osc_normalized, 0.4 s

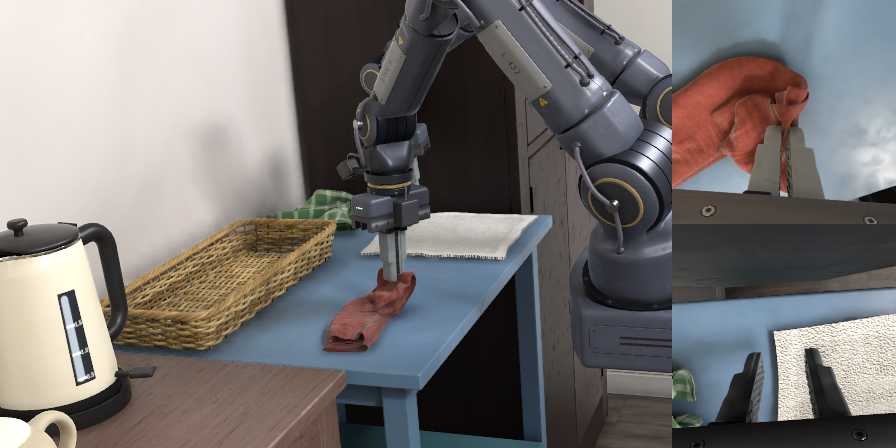R 574 -346 840, -4 -15 -99, -100 -2 4, 31. L 428 107 833, 3 2 -100, -50 -87 -3, 5. Base. Camera -159 1558 1337, 41 -88 -26, -91 -39 -10

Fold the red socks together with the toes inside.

[0.000, 0.000, 0.000, 0.000, 0.000, 0.000, 0.44, 0.039, 0.424, 0.228, -0.209, 0.084, 0.468, 1.00, 0.000, 0.000, 0.000]
